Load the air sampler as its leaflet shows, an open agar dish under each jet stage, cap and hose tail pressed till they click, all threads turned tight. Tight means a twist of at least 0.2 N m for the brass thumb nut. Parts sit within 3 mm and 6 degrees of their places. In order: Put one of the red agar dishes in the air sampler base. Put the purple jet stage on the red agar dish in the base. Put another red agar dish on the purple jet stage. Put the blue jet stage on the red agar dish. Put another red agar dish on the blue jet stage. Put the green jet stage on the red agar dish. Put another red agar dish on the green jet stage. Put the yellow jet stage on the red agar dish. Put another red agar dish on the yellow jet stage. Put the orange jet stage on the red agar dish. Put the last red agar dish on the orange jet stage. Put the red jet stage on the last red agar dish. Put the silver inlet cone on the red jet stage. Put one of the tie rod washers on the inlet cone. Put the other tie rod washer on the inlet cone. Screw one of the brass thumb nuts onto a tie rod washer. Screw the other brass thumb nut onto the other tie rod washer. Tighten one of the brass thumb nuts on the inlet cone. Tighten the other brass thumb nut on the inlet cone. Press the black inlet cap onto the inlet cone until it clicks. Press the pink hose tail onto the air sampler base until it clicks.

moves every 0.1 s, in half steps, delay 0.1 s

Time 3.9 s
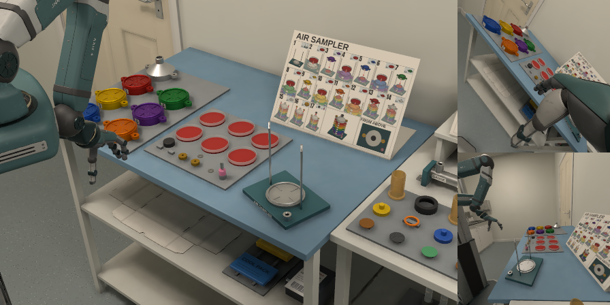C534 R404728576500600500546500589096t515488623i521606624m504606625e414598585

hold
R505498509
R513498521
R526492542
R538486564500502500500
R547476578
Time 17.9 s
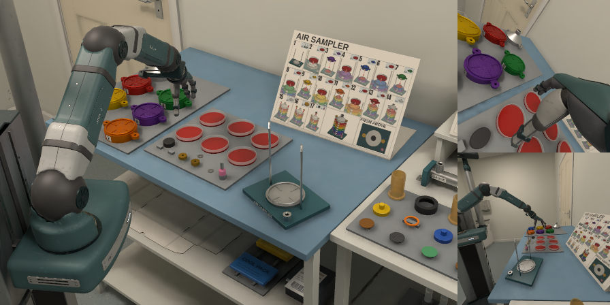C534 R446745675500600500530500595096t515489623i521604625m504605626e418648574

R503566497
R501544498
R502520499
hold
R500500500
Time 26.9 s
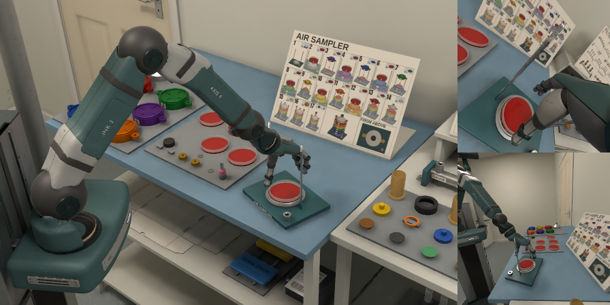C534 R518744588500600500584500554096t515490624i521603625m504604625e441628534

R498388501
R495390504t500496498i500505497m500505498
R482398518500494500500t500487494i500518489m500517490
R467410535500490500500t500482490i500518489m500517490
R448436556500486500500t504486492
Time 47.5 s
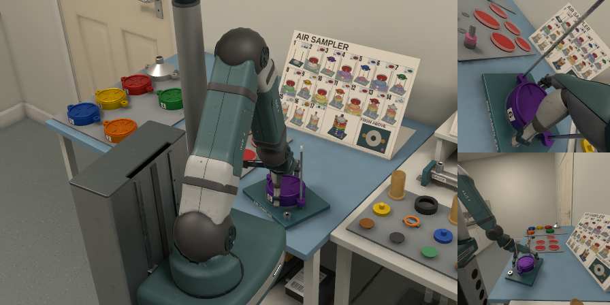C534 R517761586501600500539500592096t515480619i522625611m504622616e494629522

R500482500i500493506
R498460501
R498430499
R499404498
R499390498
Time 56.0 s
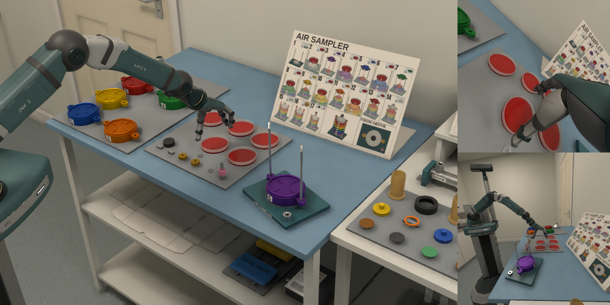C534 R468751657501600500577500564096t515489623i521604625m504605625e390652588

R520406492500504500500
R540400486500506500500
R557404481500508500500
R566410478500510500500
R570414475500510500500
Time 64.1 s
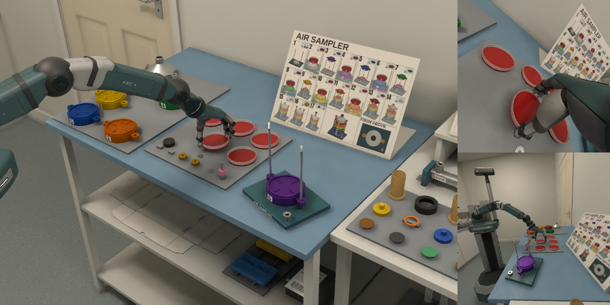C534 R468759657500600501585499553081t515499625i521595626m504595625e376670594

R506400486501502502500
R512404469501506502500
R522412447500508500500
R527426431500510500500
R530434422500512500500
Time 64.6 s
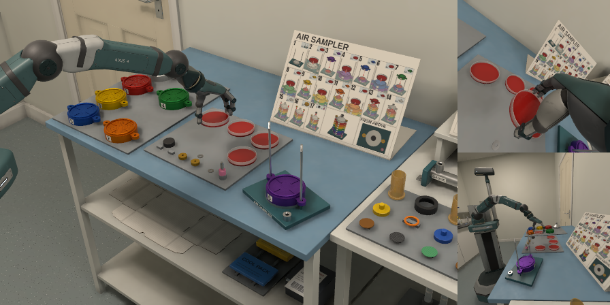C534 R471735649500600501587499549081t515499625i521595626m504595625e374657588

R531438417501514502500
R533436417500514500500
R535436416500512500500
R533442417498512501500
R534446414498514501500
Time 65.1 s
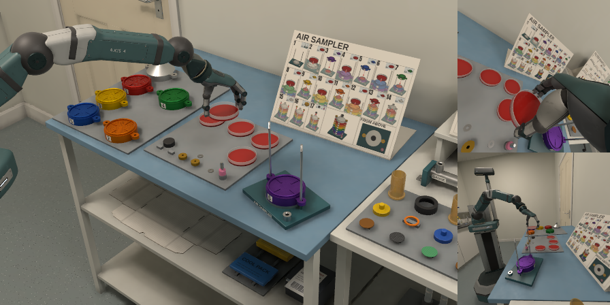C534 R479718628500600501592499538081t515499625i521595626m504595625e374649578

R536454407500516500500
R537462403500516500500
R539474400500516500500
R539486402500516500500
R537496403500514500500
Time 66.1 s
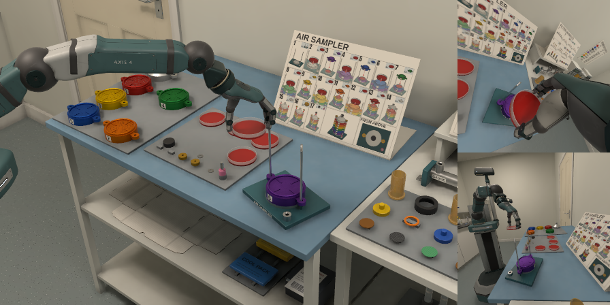C534 R496709586500600501599500515081t515499625i521595626m504595625e381653563

hold
hold
B501500500
B510500503
B525500507
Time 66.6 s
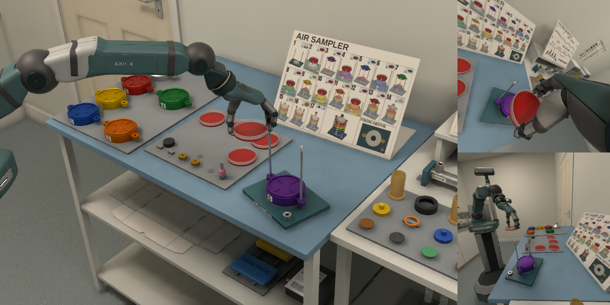C534 R496708585500600501599500515081t515499625i521595626m504595625e382653562

B540500512
B547501514
B546501514
B537500510
B521500504
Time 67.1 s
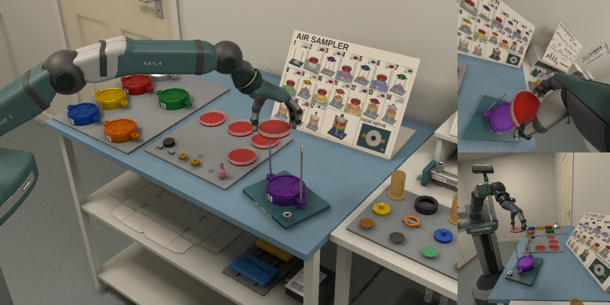C534 R515709587500600501598500519081t515499625i521595626m504595625e402653560

hold
hold
hold
hold
hold
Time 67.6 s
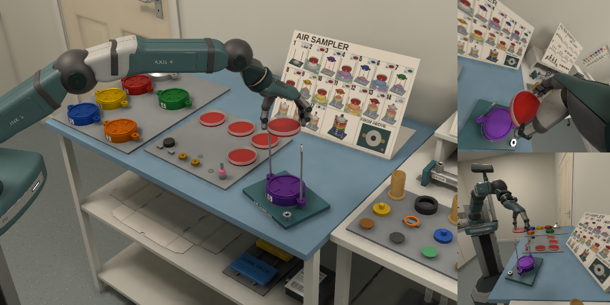C534 R517708588500600501598500519081t515499625i521595626m504595625e403653559

hold
hold
hold
hold
hold
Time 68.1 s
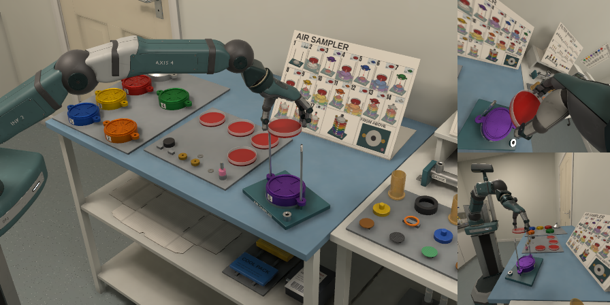C534 R518708587500600501598500519081t515499625i521595626m504595625e403653559

R500518500
R500542500
R501570502
R501586502500498500500
R501598502
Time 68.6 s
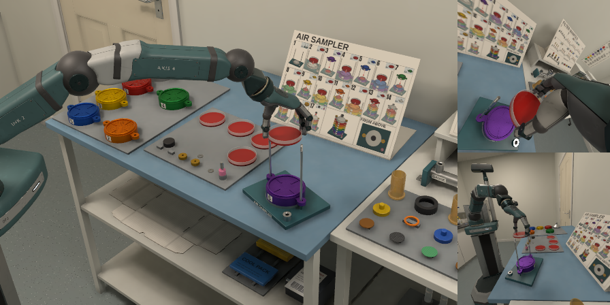C534 R518719588500600501598500519081t515499625i521595626m504595625e405656560

R501602502
R501598502499498498500
R500590500
R498570501
R498550501
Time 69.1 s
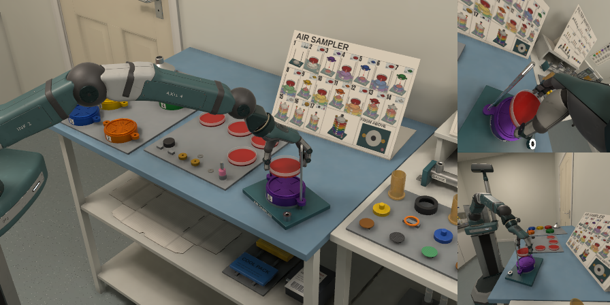C534 R518744588500600500598500521081t515499625i521595626m504595625e409664561

R501524502500500500500
R500508500
hold
hold
hold
R500508500t499510501i501494501
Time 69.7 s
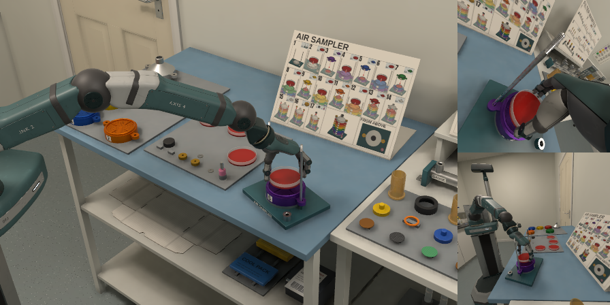C534 R518748588500600500598500521081t515499625i521595626m504595625e409666561

R500520500
R502526499
R501524498t500507501i500496500m500497500
R499514498t500502500i500499500m500499500
Rt500499500i500501500m500501500
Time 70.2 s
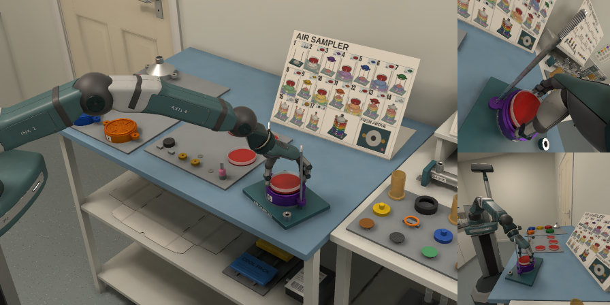C534 R518753588500600500598500521082t514499625i522595626m504595625e410669561

Rt500497500i500503500m500503500
R500500500t501495500i500505500m500505500
Rt501493499i499507499m500507500
Ri499504499
Ri499502500
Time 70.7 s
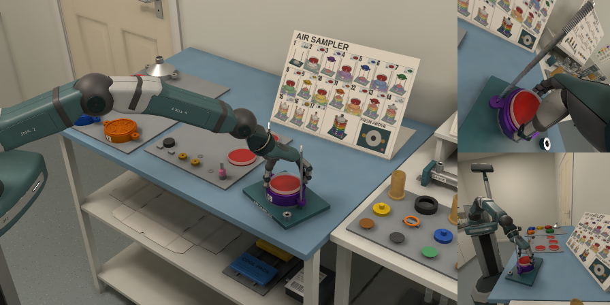C534 R518754588500600500598500521095t515492624i522602625m504602626e410669561

hold
hold
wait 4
R500478500
R500452500
R500420500
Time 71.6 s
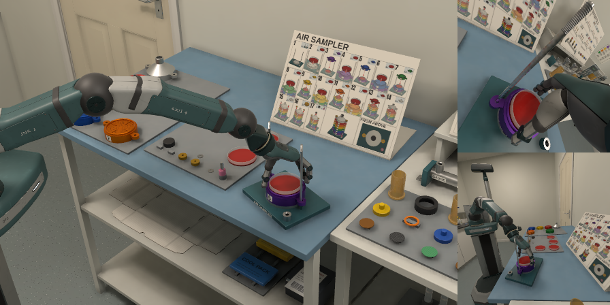C534 R518751588500600500598500521096t515490624i521603625m504604625e409666561

R500402500
R500390500
R498390501
R490392507500498500500
R477398515500496500500t500497499i500504499m500504499
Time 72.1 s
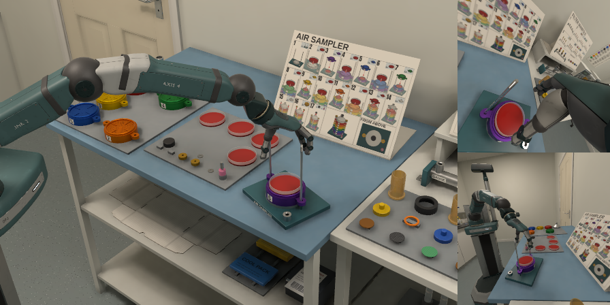C534 R518725588500600500598500521096t515490624i521603625m504604625e404655560

R454416533500494500500t500488495i500516491m500516492
R433438548500490500500t501482491i500519489m500518490
R419466558499488502500t501485491i500514490
R411486565499486502500t498492494i500506495
R409498565500486500500t499497497
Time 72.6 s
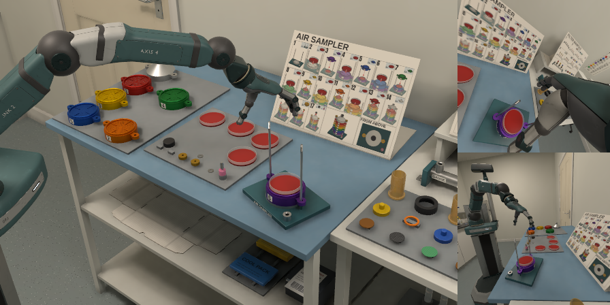C534 R503708599500600500596500529096t516473615i521621614m504621616e391638563

R407502566500486500500
R409506565501484502500
R410510567499484502500
R410514569501484502500
R410518567500484500500
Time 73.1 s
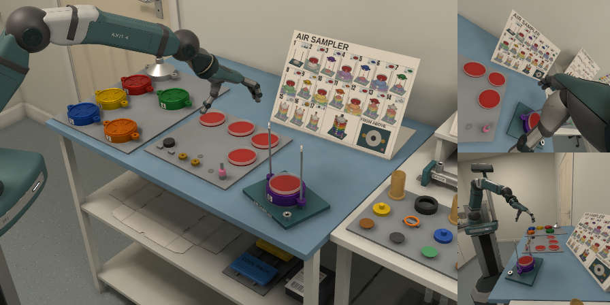C534 R479710616500600500591500542096t515471613i521622614m504622615e377627566

R410520567500482500500
R408522568501482502500
R408522568501482502500
R410522567500480500500
R410522567500480500500
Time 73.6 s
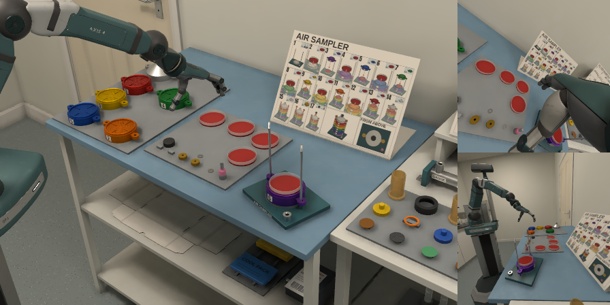C534 R456715633501600500583500556096t515471613i521622614m504622615e367623570

R410522567501480502500
R409522565501480502500
R407522566501480502500
R407522566501478502500
R408520568500478500500
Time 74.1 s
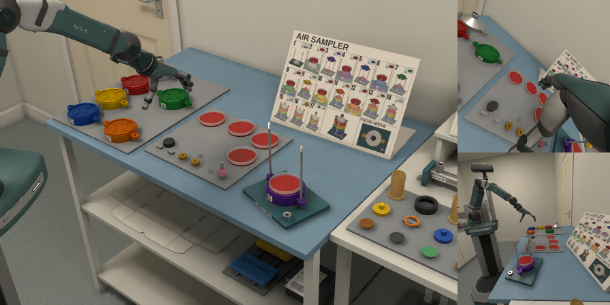C534 R433721649500600500571500570096t515471613i521622614m504622615e361622575

R408522568500478500500
R407522566500478500500
R407522566501478502500
R407522566501480502500
R407522566501480502500
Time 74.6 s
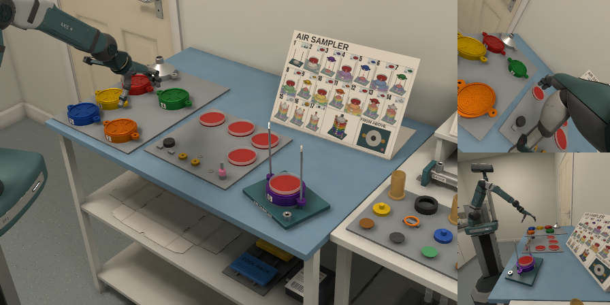C534 R410727666501600499555500583096t515471613i521622614m504622615e356623582

R407522566500478500500
R407522566500478500500
R407520566502480499500
R407522564502480501500
R407522564501480502500
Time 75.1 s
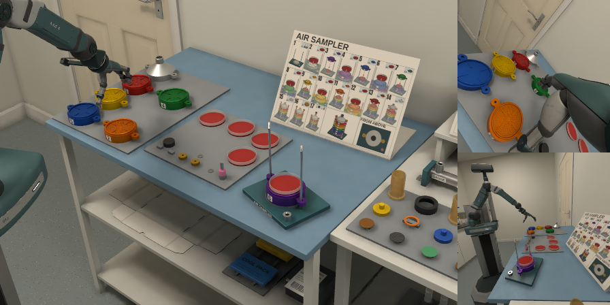C534 R386733683501600500538500592096t515471613i521622614m504622615e350627592

R407522566500480500500
R407522566500480500500
R408528562502482501500
R415538557502484501500
R432560546501488502500
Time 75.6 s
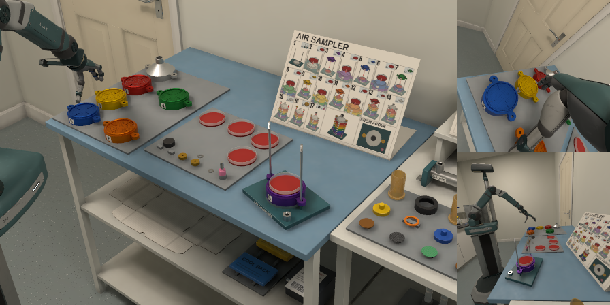C534 R363740700500600500522500598096t515471613i521622614m504622615e344635603

R455578531500492500500
R476572516
R490552503
R498526499
hold
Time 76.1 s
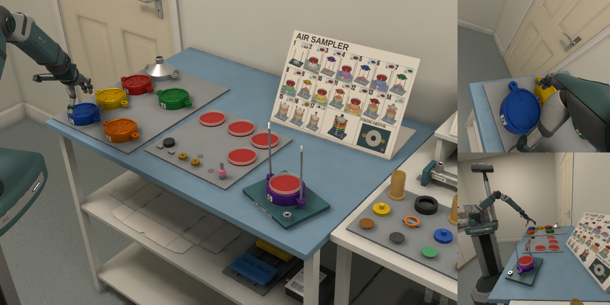C534 R355756705500600499517501599096t515471613i521622614m504622615e343645612

hold
hold
hold
R501518502
R501538502502500499500
R501544502
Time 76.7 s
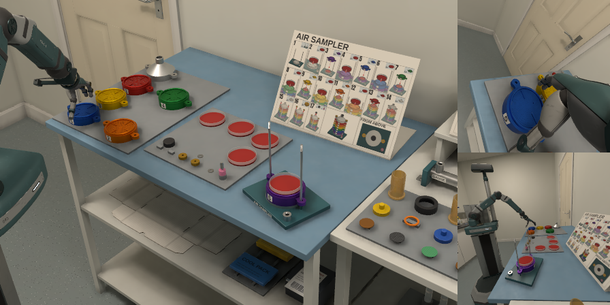C534 R355760706500600500517500599096t515471613i521622614m504622615e343647613

R500538500
R500522500
hold
hold
R499500498t500504503i500495504m500494504
Rt500505504
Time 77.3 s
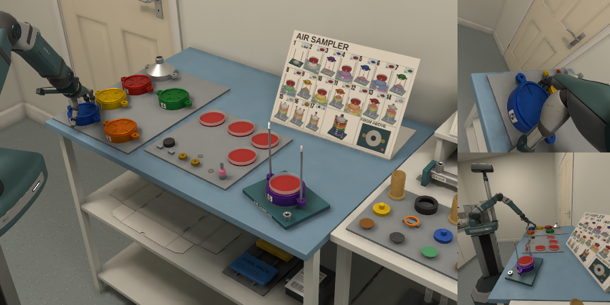C534 R355765706500600501517499599096t515471613i521622614m504622615e343650615

Rt500505503i500495504m500494504
Ri500499500m500495503
Rm500495503
Rt500502501m500495503
Rt500503502m500501500
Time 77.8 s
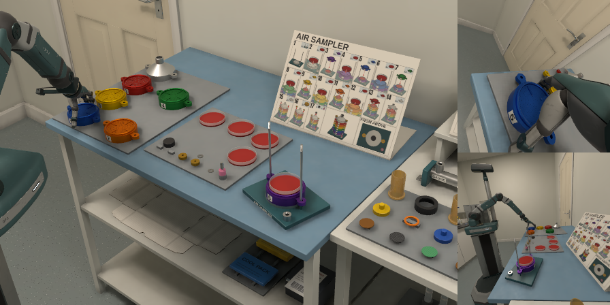C534 R355765706500600501517499599096t515477617i521617617m504614621e343650615

Rt500504503i500501500m500502499
Rt500504502
hold
Rt500507503
Rt500505503
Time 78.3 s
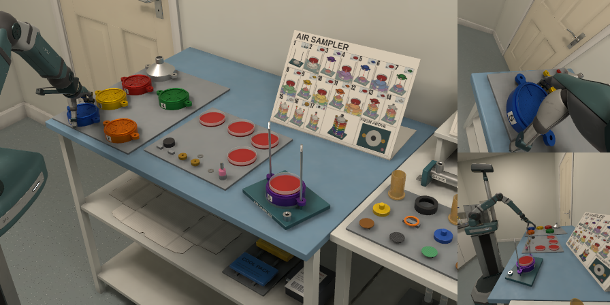C534 R355765706500600501517499599096t515483620i521619617m504615621e343650615

hold
Rt500503502
Rt500506502
hold
Rt500503501
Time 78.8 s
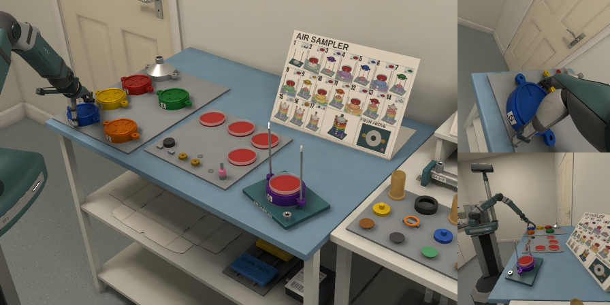C534 R355765706500600501517499599096t515490624i521619617m504615621e343650615

Rt500505501i500497501m500498500
Rt500518503i500490504m500494501
Rt501532503i500482506m500489502
Rt501542500i499477506m500485502
Rt501538500i499477506m500484503
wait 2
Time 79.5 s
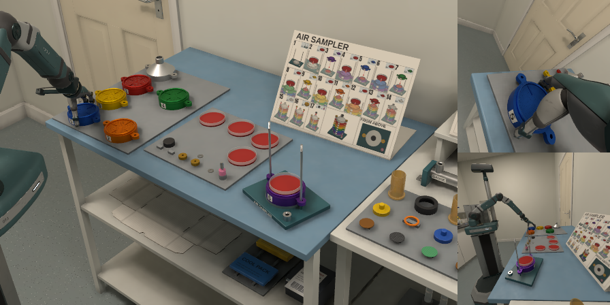C534 R355765706500600500517499599096t515499626i522614618m503614621e343650615

R500476500
R500450500
R500418500
R499396496
R496386495
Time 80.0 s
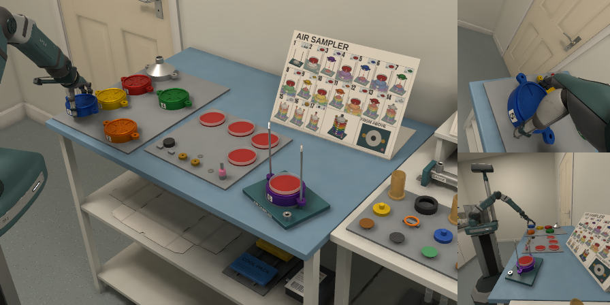C534 R355750706500600501517499599096t515499626i522614618m503614621e342641609

R495386489
R492386481m502483502
R490386476
R490390474500498500500
R490398474
